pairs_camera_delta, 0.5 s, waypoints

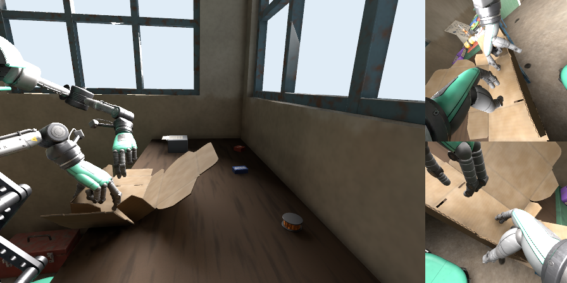R -339 178 605, -20 94 29, 97 15 18, 94, tips 15 -8 124, 24 102 126, 6 100 125, -10 40 66, -22 39 60. L -319 106 735, 4 99 16, -32 -14 94, 29, tips 17 -32 123, 23 -77 126, 6 -76 124, -10 -40 62, -21 -40 56. Base. Camera 360, 2 -97 -25

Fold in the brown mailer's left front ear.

R: position x=-3 y=+9 z=+1 rotation rx=-0.2 ry=-1.0 rz=+1.7 grip=+2 thumb thumb_x=+0 thumb_y=+1 thumb_z=+0 middle middle_x=+0 middle_y=+5 middle_z=+1 ring ring_x=+0 ring_y=+0 ring_z=-1 little little_x=+0 little_y=+0 little_z=+0 | L: position x=-31 y=-44 z=+46 rotation rx=-14.4 ry=-29.8 rz=+1.3 grip=+13 thumb thumb_x=-2 thumb_y=+13 thumb_z=+2 index index_x=+1 index_y=+0 index_z=+0 middle middle_x=+0 middle_y=+1 middle_z=+2 ring ring_x=+0 ring_y=+0 ring_z=+4 little little_x=+0 little_y=+0 little_z=+3 | base forward=+0 left=+0 turn_left=+0.0
